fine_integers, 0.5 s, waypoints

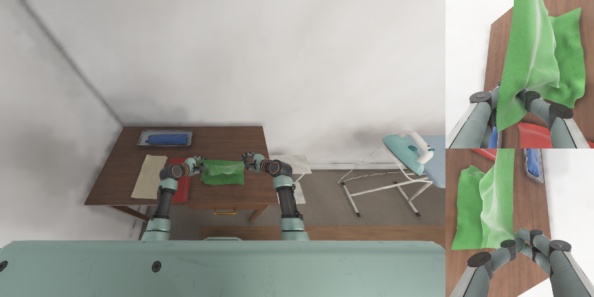R 532 -122 1006, 59 47 -66, 74 0 67, 0, tips 0 -2 145, 12 5 147, -12 6 146. L 532 107 973, 60 -44 -67, -74 0 -67, 0, tips 0 4 146, 12 -3 147, -12 -5 147. Base. Head 0 55. Camera 124 -6 1693, 57 0 -82, 0 -100 0
53159,-12159,100634,17262,20948,12007,0,0,-181,14467,1152,472,14738,-1151,641,14631,53248,10736,97324,-17393,20682,-11733,0,0,434,14592,1152,-334,14735,-1152,-451,14730,0,0,0,10,9590

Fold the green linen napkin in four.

56345,-12214,97633,17290,20929,11986,0,0,969,13919,1151,-598,14221,-1152,-294,14216,56435,10746,94269,-17389,20683,-11714,0,0,-1101,13774,1152,940,14104,-1151,897,14125,3,14,0,21,9588
